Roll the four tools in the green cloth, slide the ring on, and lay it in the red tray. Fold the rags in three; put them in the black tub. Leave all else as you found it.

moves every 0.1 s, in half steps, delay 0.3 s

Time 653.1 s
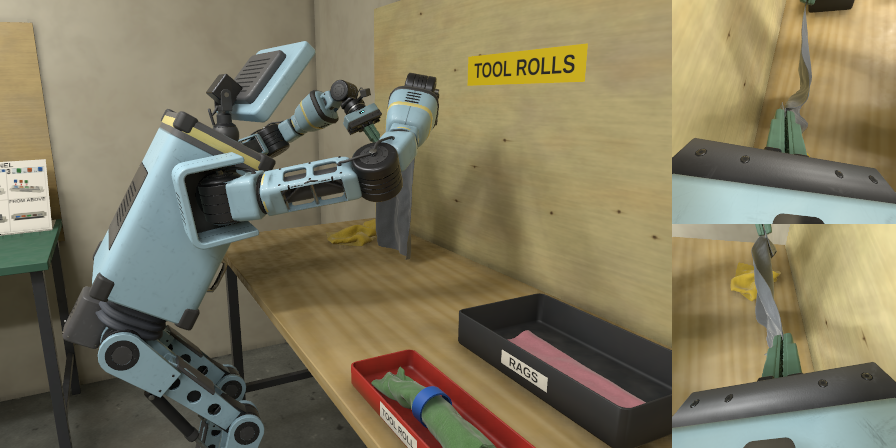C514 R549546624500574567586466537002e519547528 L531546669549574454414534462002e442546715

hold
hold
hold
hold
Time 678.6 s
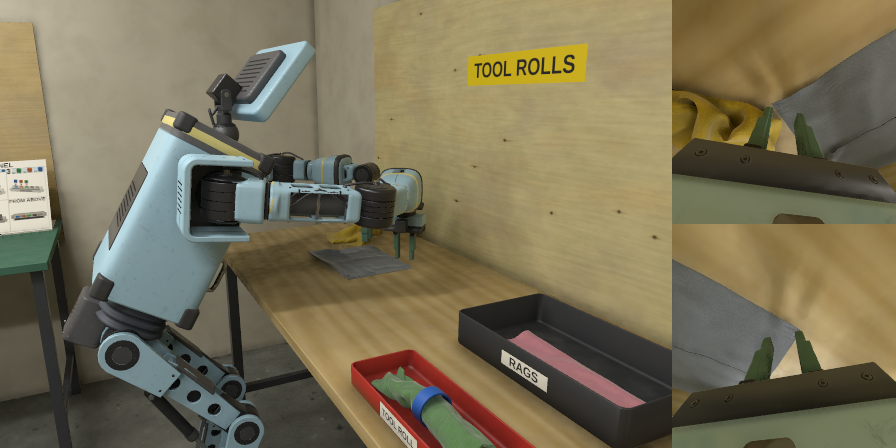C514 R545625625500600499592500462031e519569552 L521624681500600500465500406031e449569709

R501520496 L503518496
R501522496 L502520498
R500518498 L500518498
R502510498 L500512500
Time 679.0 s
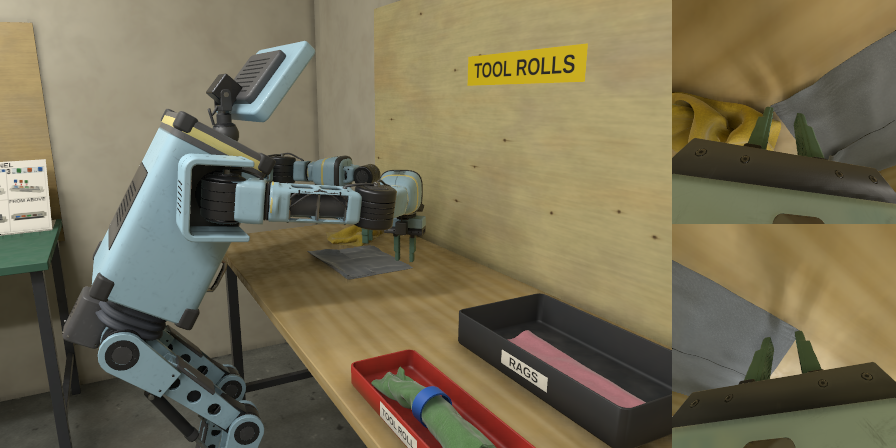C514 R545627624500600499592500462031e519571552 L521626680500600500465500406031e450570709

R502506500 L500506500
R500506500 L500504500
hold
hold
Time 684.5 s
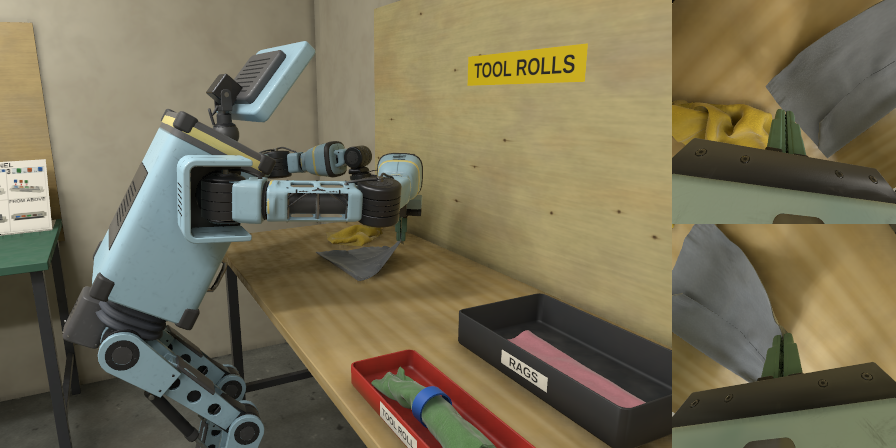C514 R542610623500599515598503480003e520565541 L520610675512599490450497413001e445565714

L504510499502498502511
L509520496505494507522
L515534495508490510500
L521544496508490510519
L521550496507492508500
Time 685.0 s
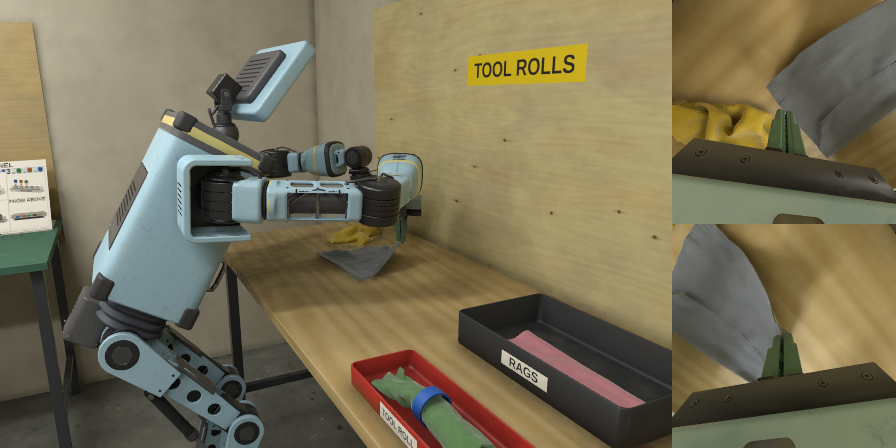C514 R542610623500599515598503480003e520565541 L521611675510599491451497413009e447566712

L517546495507492508500
L511540496505494507500
L507536497503496505500
L504530499502498502500
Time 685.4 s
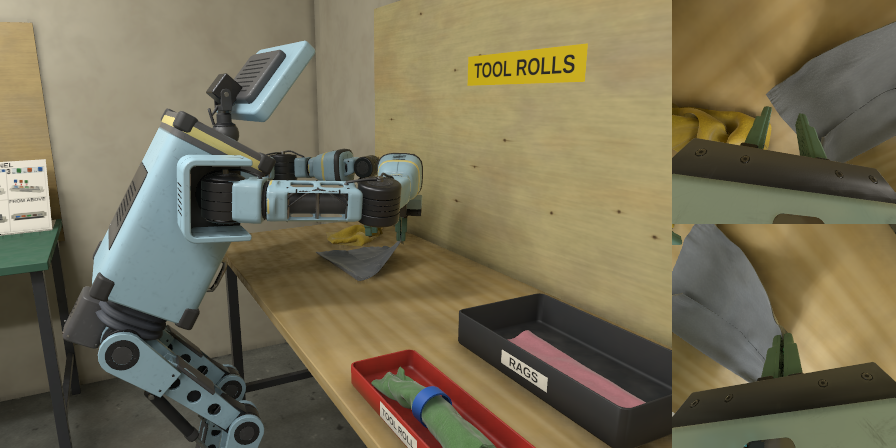C514 R542610623500599515598503480003e520565541 L525621674503600498458499409035e453569705

L504524501502498502500
L502518500
L500512500
L500508500
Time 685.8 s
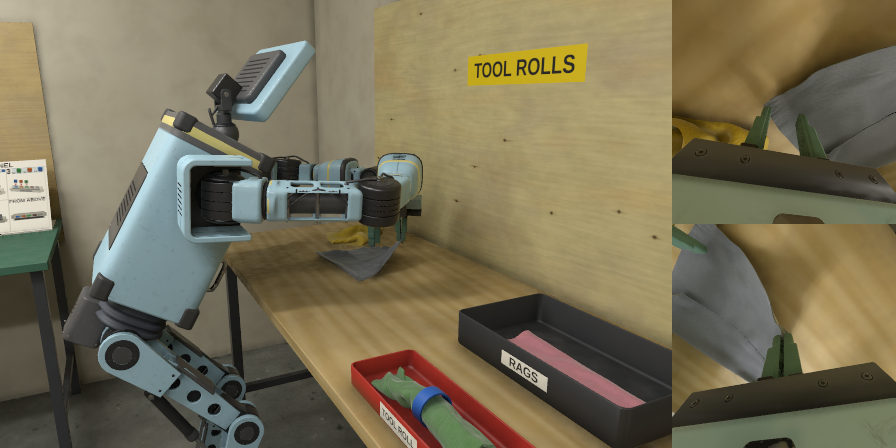C514 R542610623500599515598503480003e520565541 L527628674500600499460499408035e455572702

L500504500
hold
hold
hold
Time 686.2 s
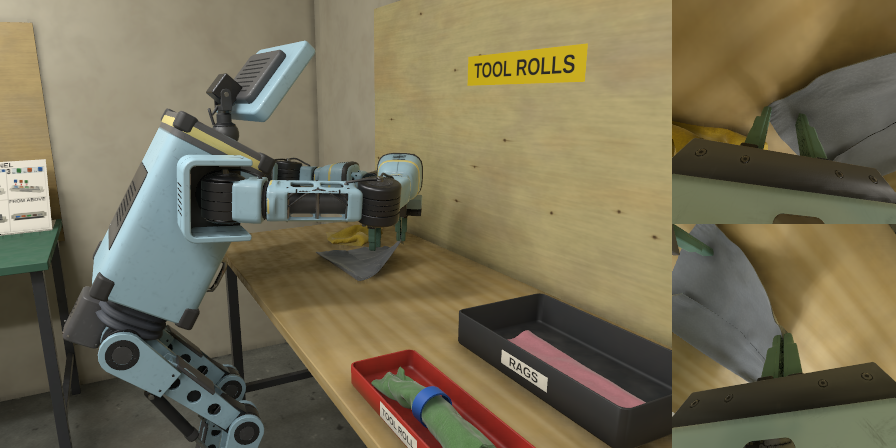C514 R542610623500599515598503480003e520565541 L527630674500600500461500408035e455573701

L500504500
L500506500
hold
L500508500500500502494
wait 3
L498508498498502500497
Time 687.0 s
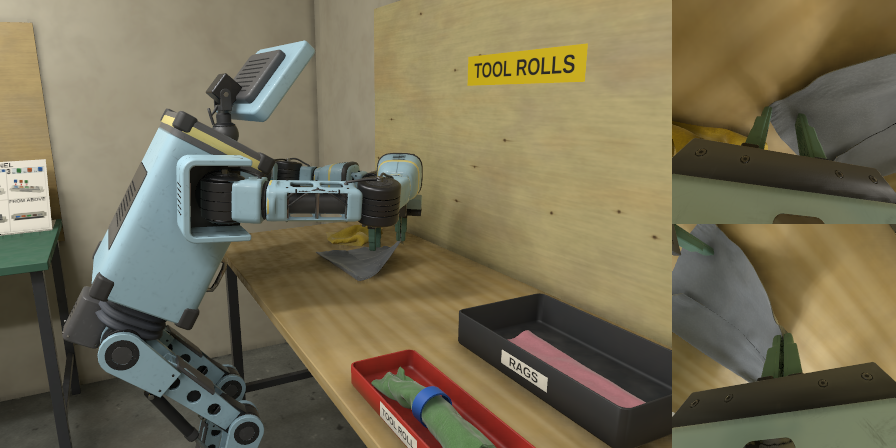C514 R542610623500599515598503480003e520565541 L527630674500600500461500408030e455573701

hold
L498508498500500502496
hold
L497508495500500502496
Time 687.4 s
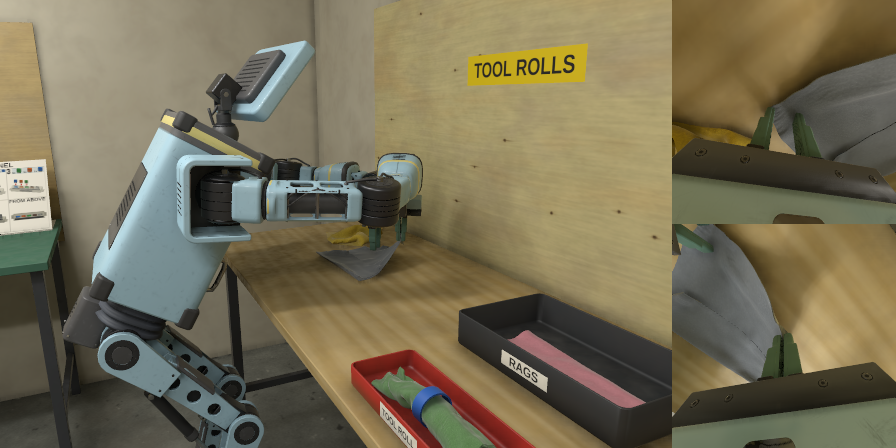C514 R542610623500599515598503480003e520565541 L527630674500600500460500408027e455573701

hold
L496508497498500502496
hold
L496508497500500500496
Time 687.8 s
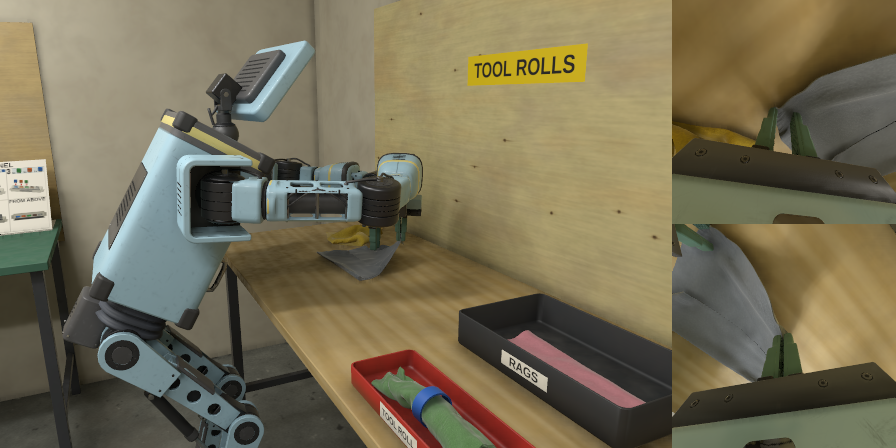C514 R542610623500599515598503480003e520565541 L527630674500600500460500408020e455573701

L497508495
L497508495500500502497
hold
L498508498498500502495
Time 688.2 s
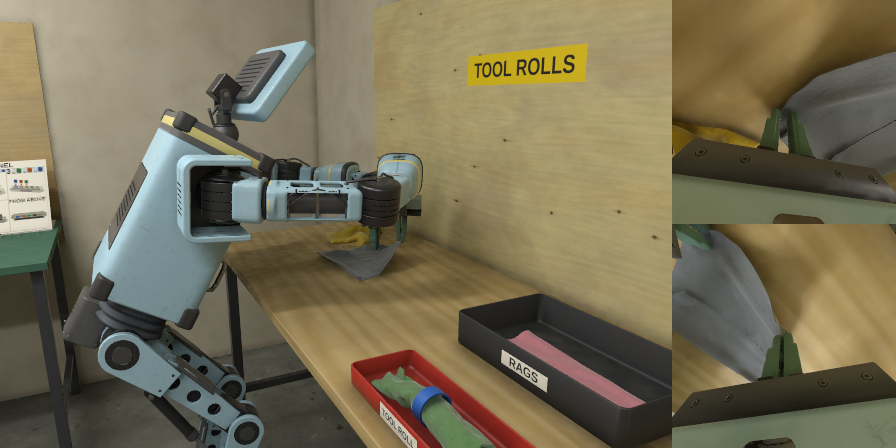C514 R542610623500599515598503480003e520565541 L527630673500600500461501408012e455573701

L499508496498502502495
L498508498
L498508498500500500500
hold
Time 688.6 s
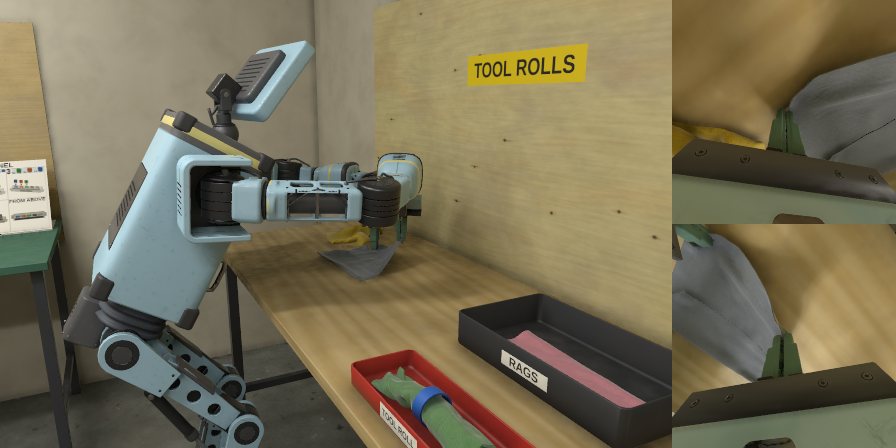C514 R542610623500599515598503480003e520565541 L526630673500600500460500408000e455573701

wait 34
L498510498
hold
L498508498
hold
hold
hold
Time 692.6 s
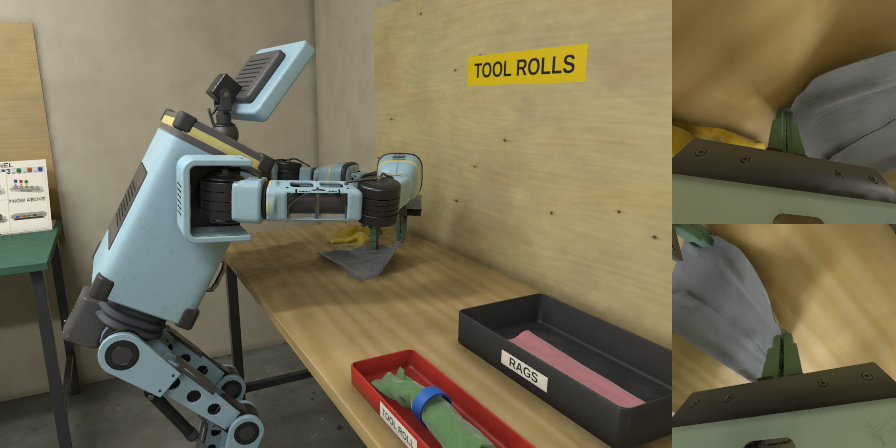C514 R542610623500599515598503480003e520565541 L526630673500600500460500408000e455573701

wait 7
L496508497
hold
L498508498
hold
hold
hold
L500496500
L498488498500502502518
L498480498
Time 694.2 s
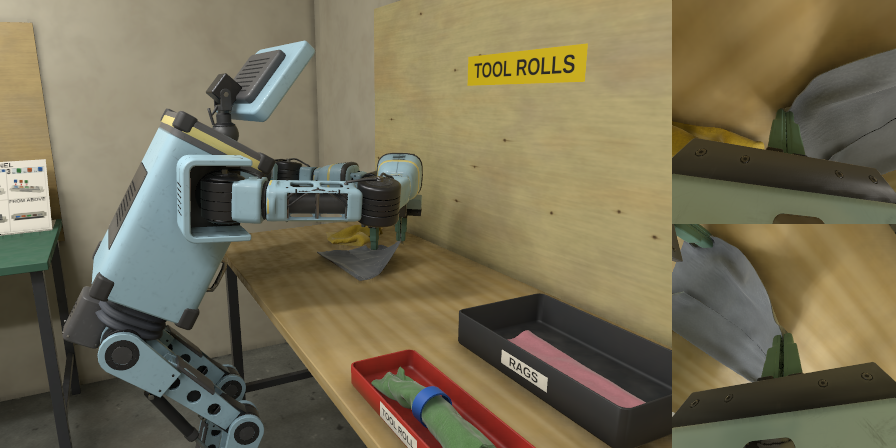C514 R542610623500599515598503480003e520565541 L526630672500600500460500408000e455573701

L499476496500500500533
L498478498
L498484498
L500492500
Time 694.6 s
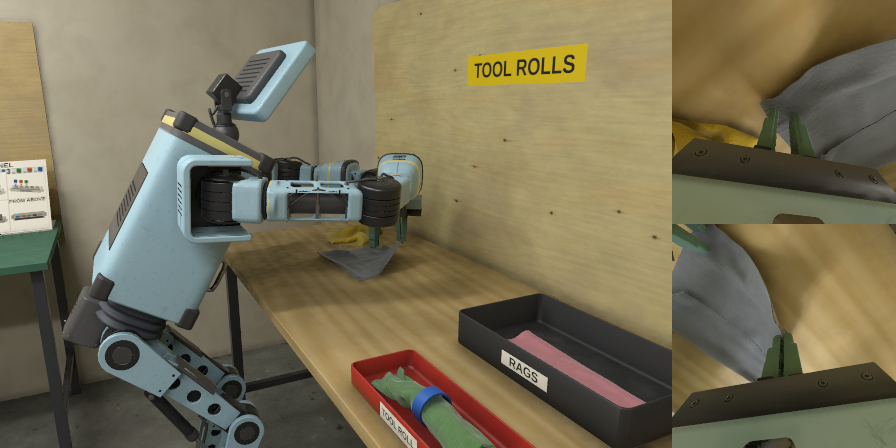C514 R542610623500599515598503480003e520565541 L526626672499600500460500408031e455572701

hold
hold
L504508501500504500500
L507516504502508500500
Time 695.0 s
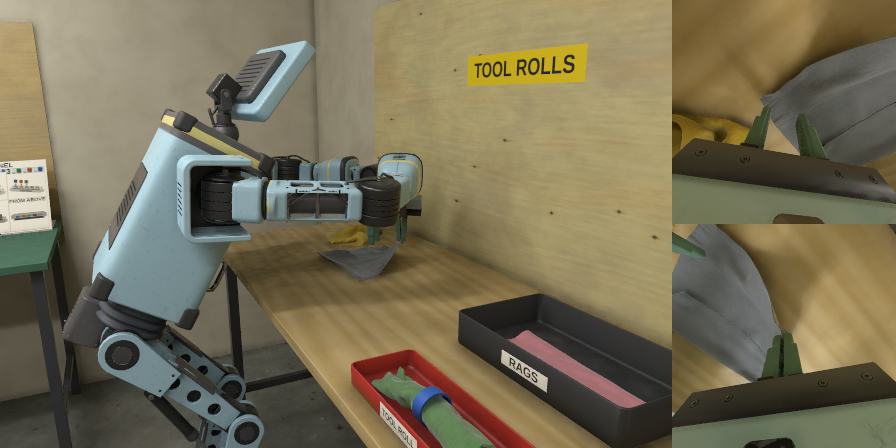C514 R542610623500599515598503480003e520565541 L526624672499600500460500408036e455571702

L507522506502508498500
L507522506502506498500
L503518505
L502512500
L500506500
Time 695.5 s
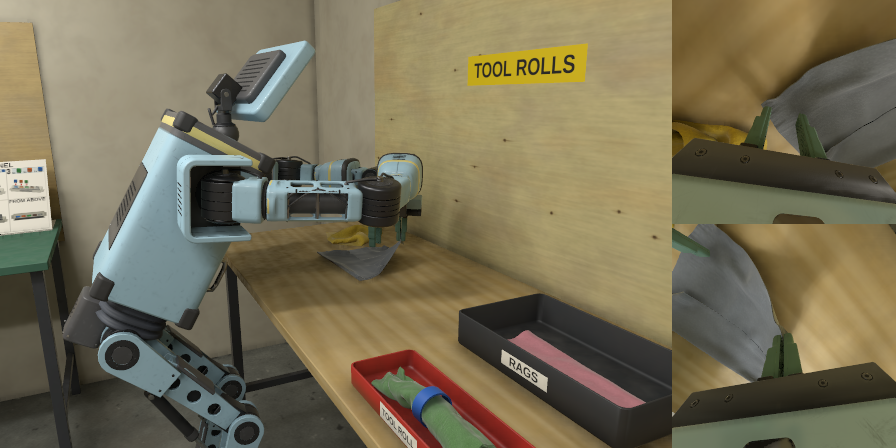C514 R542610623500599515598503480003e520565541 L527627673500600501456501410036e456572700

L500504500
L500502500500500500497
L500502500500500500509
hold
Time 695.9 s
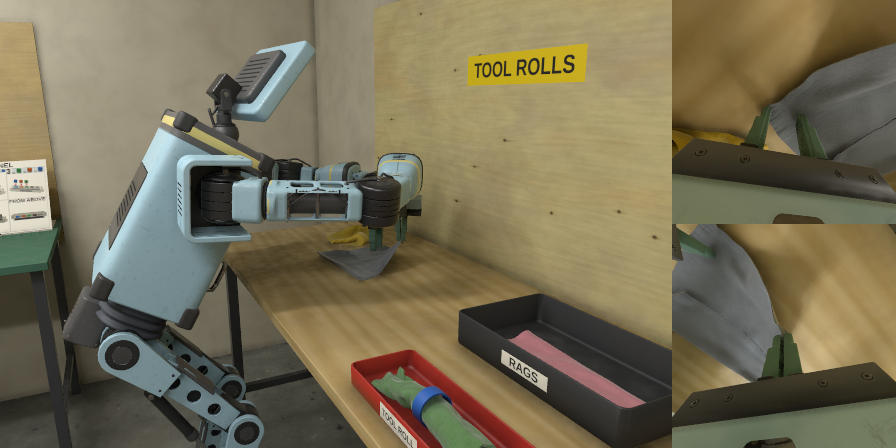C514 R542610623500599515598503480003e520565541 L528630673500600501455501411036e456573700

hold
hold
hold
hold
L500504502
L500506502
hold
hold
hold
L500508500
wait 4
L500508502500500500495
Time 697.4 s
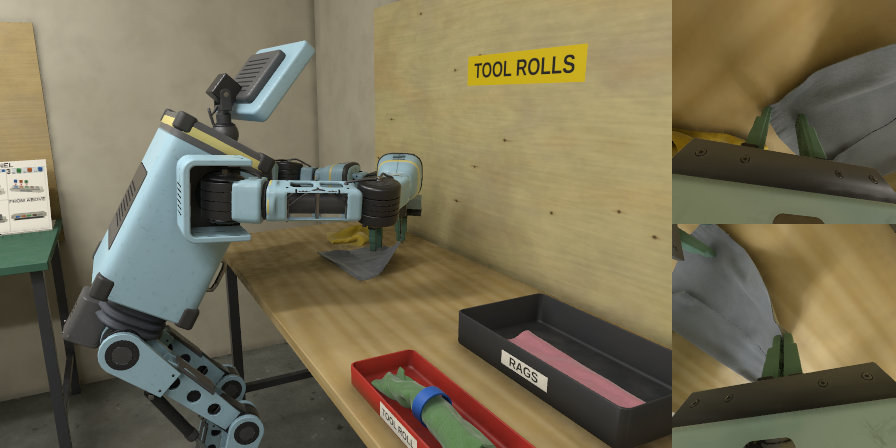C514 R542610623500599515598503480003e520565541 L528630673500600501455501411035e456573700

hold
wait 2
L498508500500500500497
hold
hold
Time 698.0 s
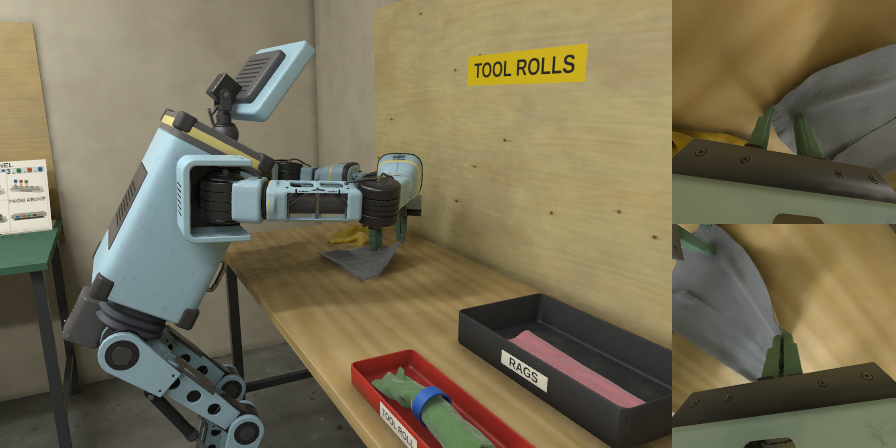C514 R542610623500599515598503480003e520565541 L528630673500600501455501411030e456573700

hold
L500508500500500502496
hold
hold
L498508500
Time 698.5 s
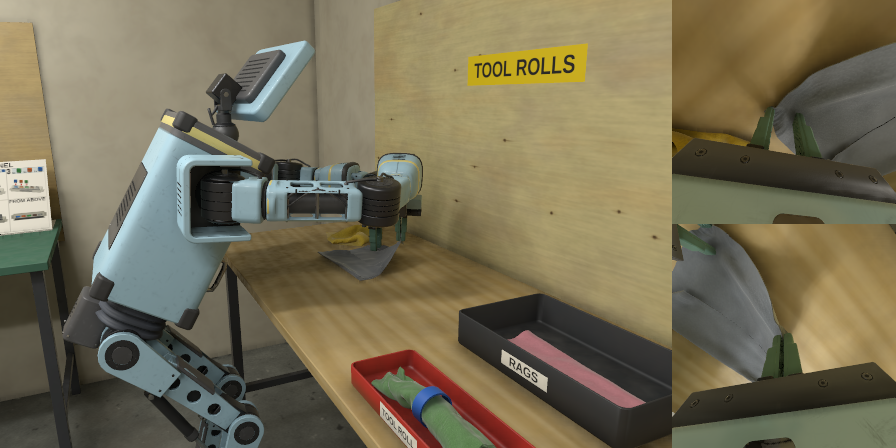C514 R542610623500599515598503480003e520565541 L528630673501600501455501411024e456574700

L498508500502500500496
hold
hold
hold
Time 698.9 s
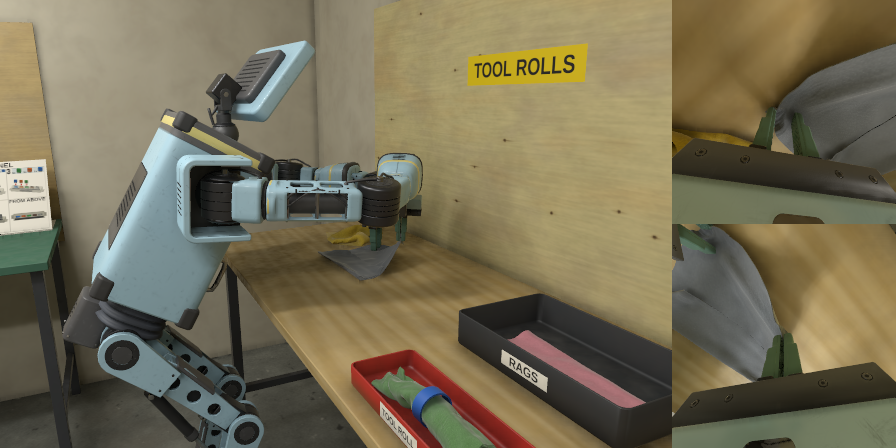C514 R542610623500599515598503480003e520565541 L528630673500600501455501411020e456573700

L500508500500500502496
hold
L498508500500500500500
hold
L500508500500500500496
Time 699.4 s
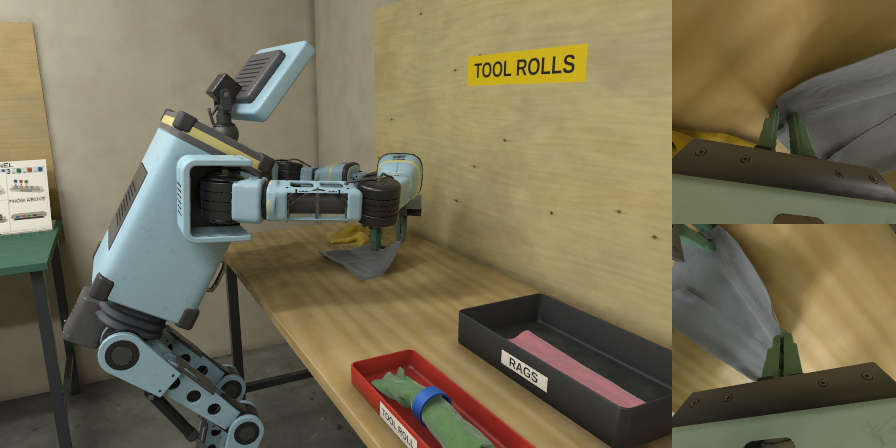C514 R542610623500599515598503480003e520565541 L528630673500600501455501411016e456573700

hold
L498510500
hold
L500508500500500502497
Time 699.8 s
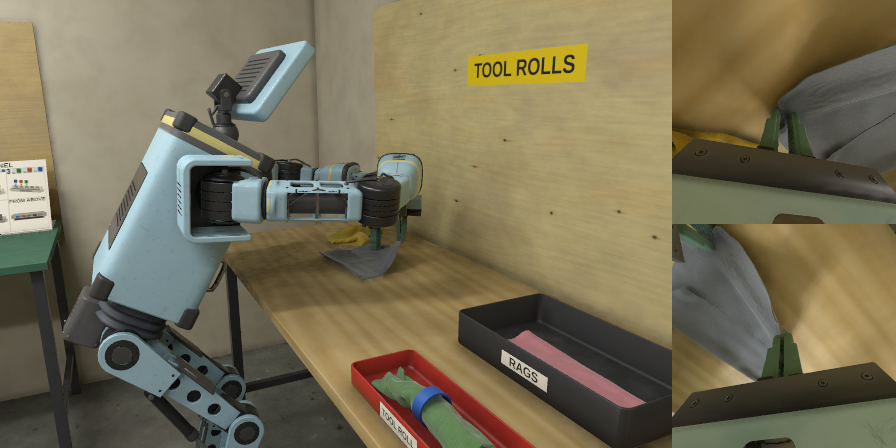C514 R542610623500599515598503480003e520565541 L527630672501600501455501411013e456574700

hold
hold
hold
L498508500500500500495
L498508500500500500495
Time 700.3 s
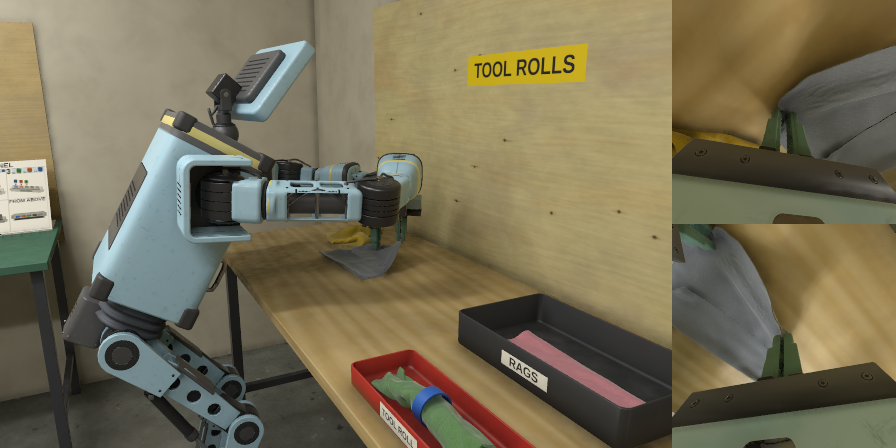C514 R542610623500599515598503480003e520565541 L527630672500600501455501411010e456574700

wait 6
L498510500
hold
L498508500
hold
hold
hold
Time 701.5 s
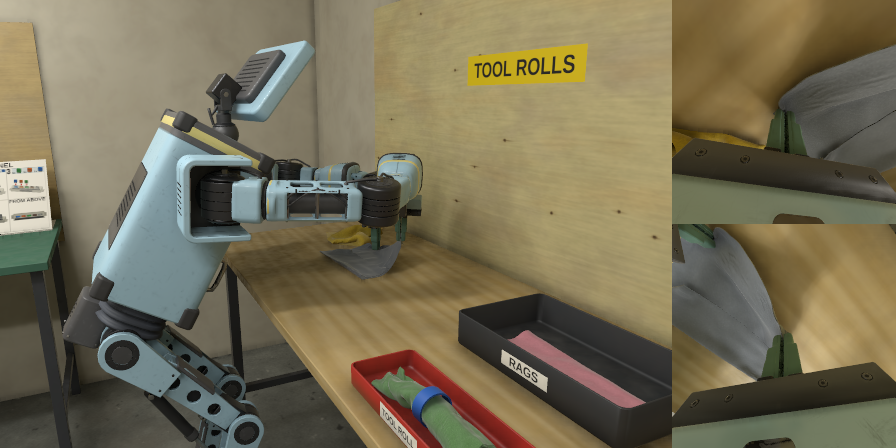C514 R542610623500599515598503480003e520565541 L527630672501600501455501411003e456574700

hold
hold
hold
hold
hold
hold
hold
hold
hold
L498510500
hold
L498508500
hold
hold
hold
hold
hold
hold
hold
hold
hold
hold
L498510500
hold
L498508500
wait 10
L498510500
hold
L498508500
hold
hold
hold
hold
hold
hold
L496494499
R500498500 L494478499500500500500
R500494498502498498500 L493456503498502498500
R500492498 L491444502493506492500
R500492498502498498500 L487438503490512490500
R500490500502496498500 L485432505486516487500
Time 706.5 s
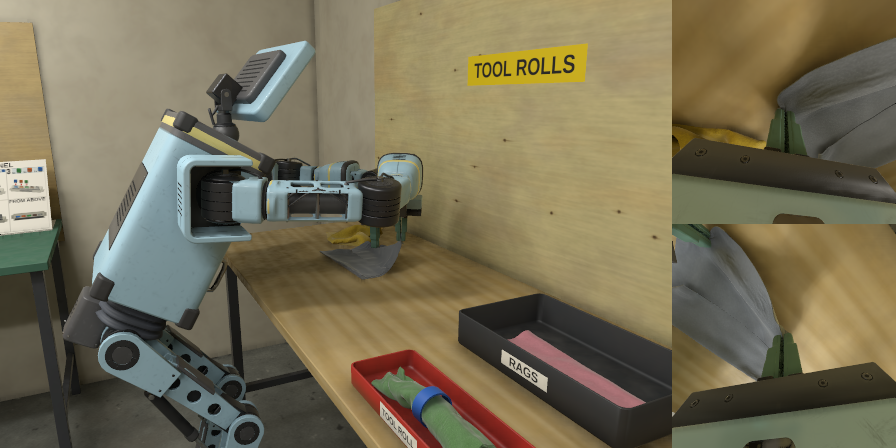C514 R542610623500599516598503481003e520565541 L526625672501600501454501411002e455572702

R502488498504496499500 L489430504487518485500
R503486496504496499500 L494432501487518483500e473476531
R503478496507492497500 L498436498489518485500
R505468497509488498500 L502438498491516486500
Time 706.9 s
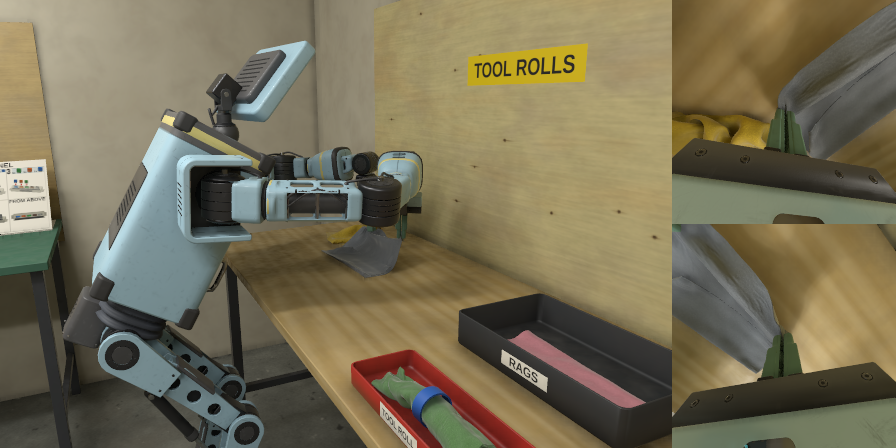C514 R542608623501598518599502483003e520564539 L524611673511599491445499417002e449568710

R507456495513486497500 L505444495491516484500
R509446494517482495500 L507444495491516484500
R509436494520478492500 L507444495493516484500
R509432494520478492500 L508444493493516482500
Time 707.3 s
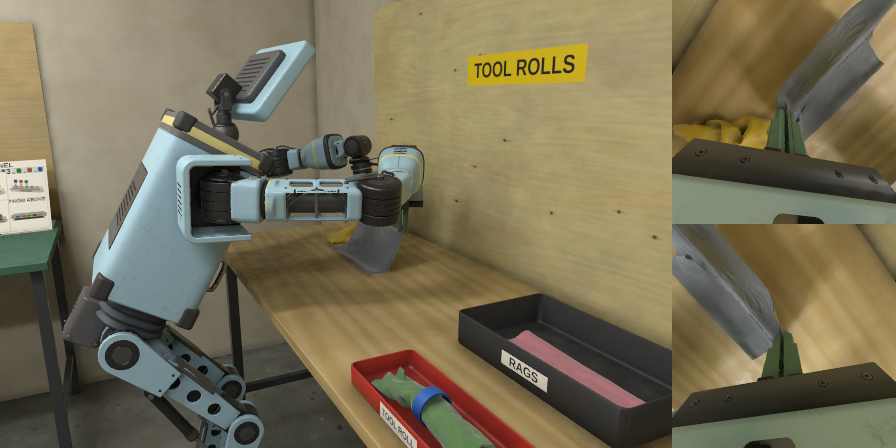C514 R543601622501597525600501491003e521563536 L524597672520596482435500424002e445564714

R509432494518478492500 L508444493493516482500
R512432492517480489500e499476477 L509442494495516483500
R512432492517482489500 L509438494497518483500e495478503
R512428492517480489500 L509432494498518481500e498474502
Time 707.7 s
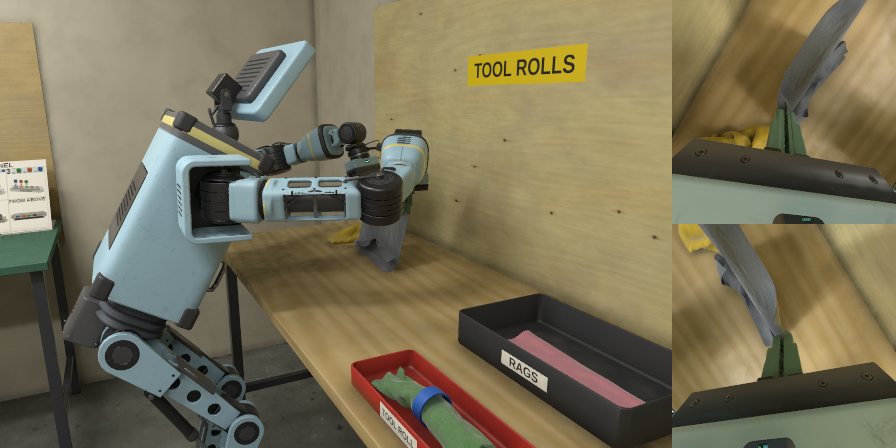C514 R545587621502592539600495507003e520560530 L525585671530592474426505433002e443561716

R512426492517480489500 L511426494496518481500e498476500
R514422493517480487500 L513422495496520481500e505476495
R516422493517480487500 L515420495498520479500e503474495
R514426491515480489500 L514424493498520479500
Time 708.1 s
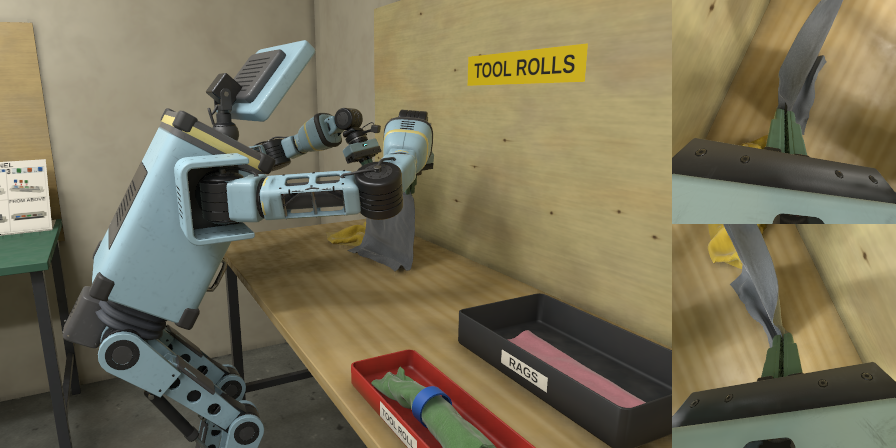C514 R548571619502586550597485521003e520555526 L527570670538586467419514443002e443557716

R512426492515482489500 L513428495498518479500
R509442496515484489500 L511442496498518481500
R509458498514486491500 L509458496497516483500
R506472499512488492500 L507472497499512487500
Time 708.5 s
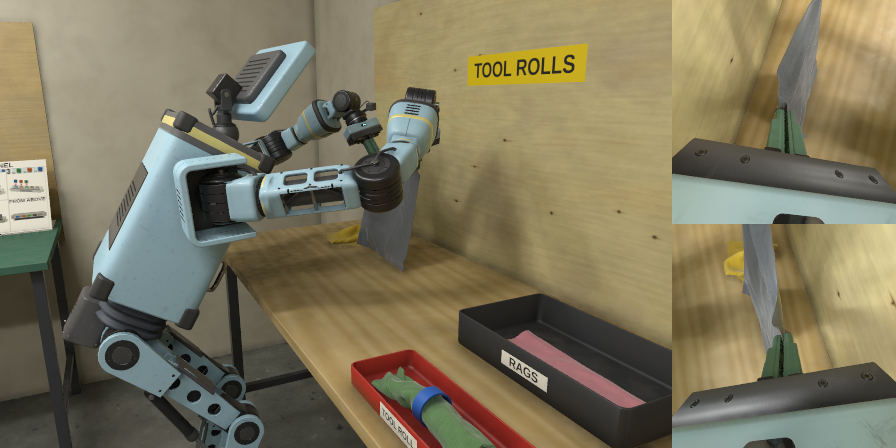C514 R551555617501580561591474532003e519551525 L530554668545579460415526455002e444551714

R502486500 L504486499
L502496500500502498500
R500500500 L500500500
hold
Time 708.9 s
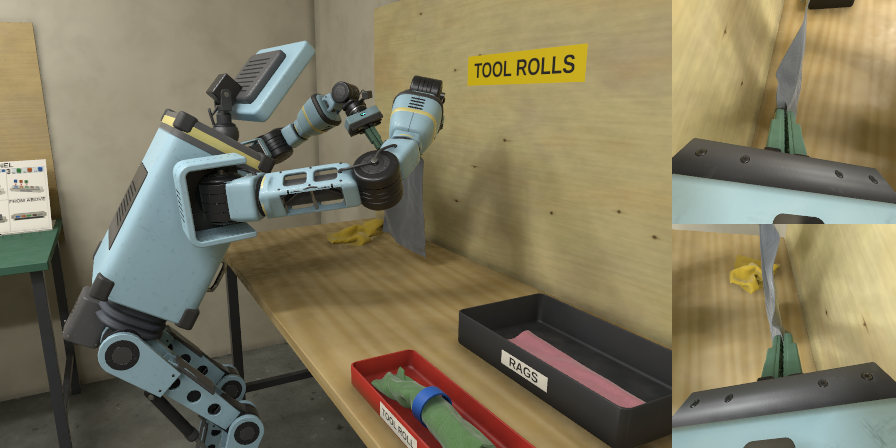C514 R552548617500574567586466537003e519551525 L532547668549575454413533463002e445550713

hold
hold
hold
hold
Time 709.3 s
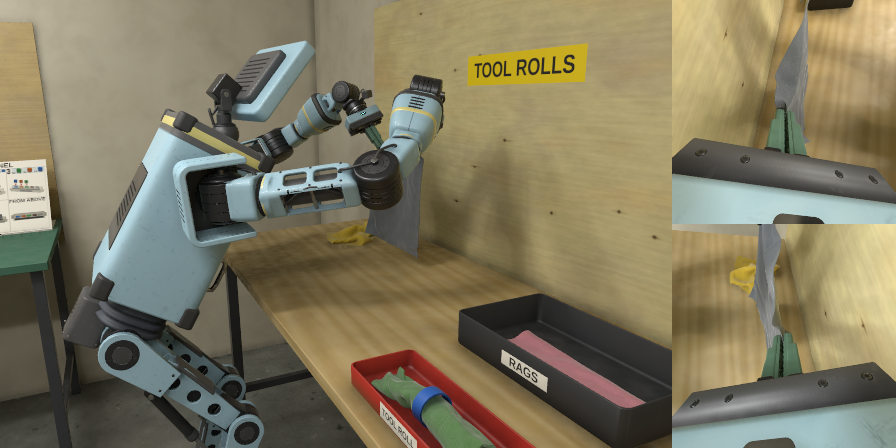C514 R552548617500574567586466537003e519551525 L532547668549575454413534463002e445550713

hold
hold
hold
hold
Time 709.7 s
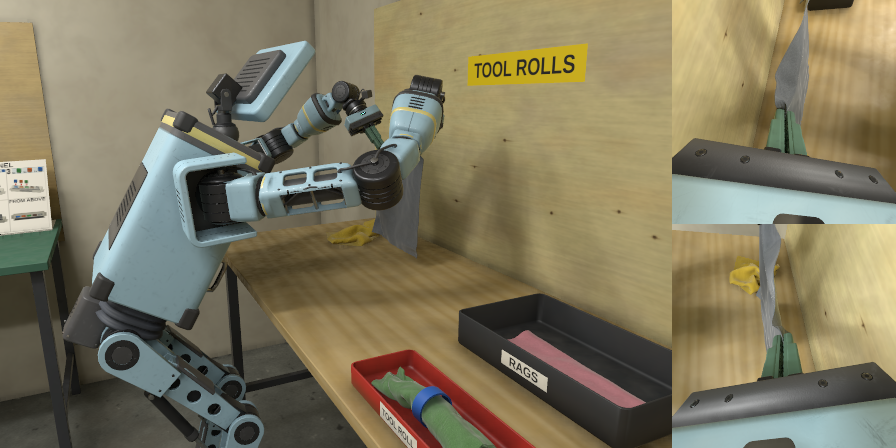C514 R552548617500574567587466537003e519551525 L532547668549575454413534463002e445550713

hold
hold
hold
hold
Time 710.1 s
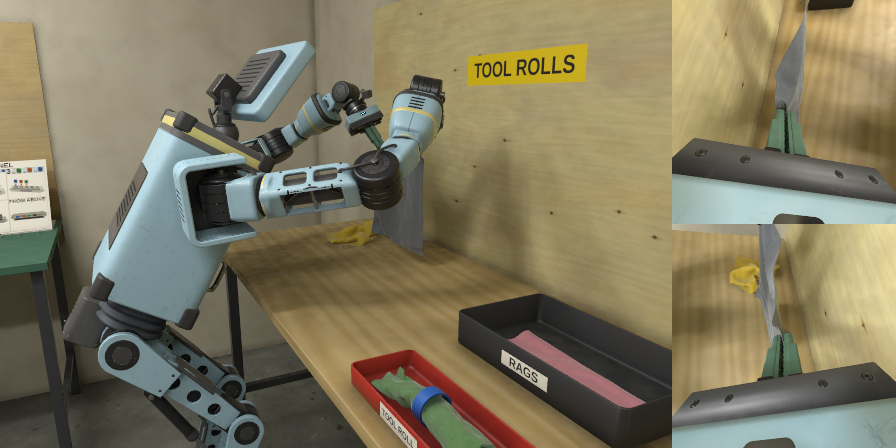C514 R552548617500574567587466537003e519551525 L532547668549575454413534463002e445550713

hold
hold
hold
hold
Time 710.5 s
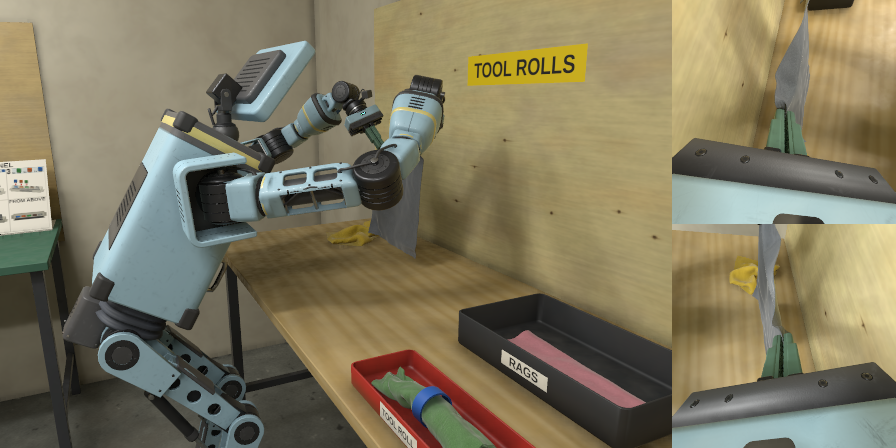C514 R552548617500574567587466537003e519551525 L532547668549575454413534463002e445550713

hold
hold
hold
hold
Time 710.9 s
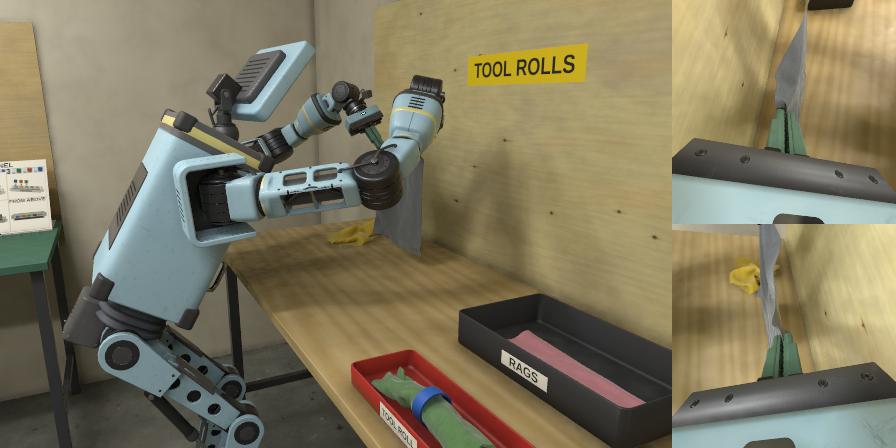C514 R552548617500574567587466537003e519551525 L532547668549575454413534463002e445550713

hold
hold
hold
hold
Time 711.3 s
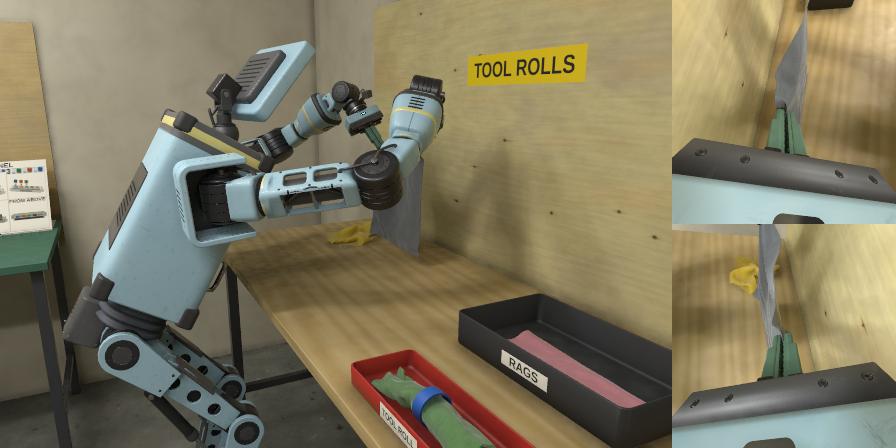C514 R552548617500574567587466537003e519551525 L532547668549575454413534463002e445550713

hold
hold
hold
hold
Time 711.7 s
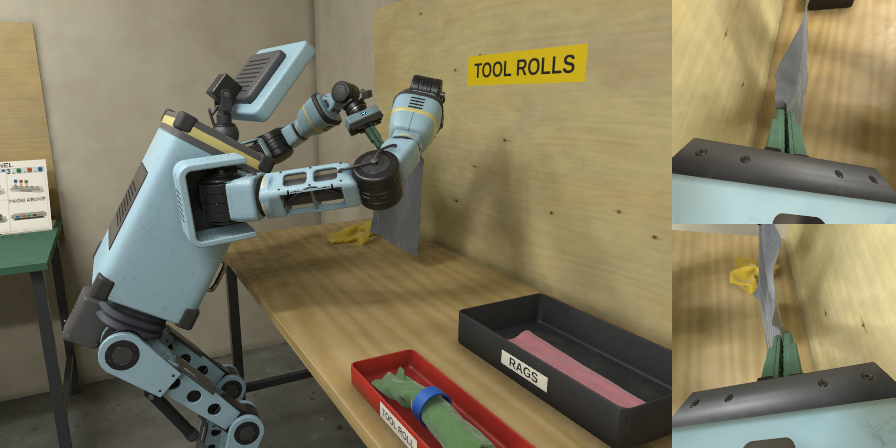C514 R552548617500574567587466537003e519551525 L532547668549575454413534463002e445550713

hold
hold
R514500503500500498500 L512502502500500498500
R527502508501500496500 L527504508503500496500
R538506512499500494500 L538508512505500497500
